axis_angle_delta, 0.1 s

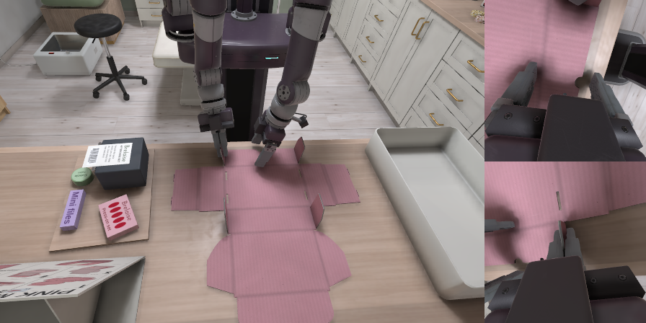R 378 -91 855, 48 15 -86, 0 -98 -17, 7. L 372 19 846, 0 -30 -95, -100 1 0, 84. Base. Camera 927 -103 1446, -65 9 -76, 8 100 5

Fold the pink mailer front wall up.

right position: 0.4 0.1 0.1; rotation: -0.33 0.94 0.05 5.3; gripper: 0.0
left position: 0.0 0.0 0.0; rotation: -0.02 -0.93 0.36 0.1
base: 0.0 0.0 0.0
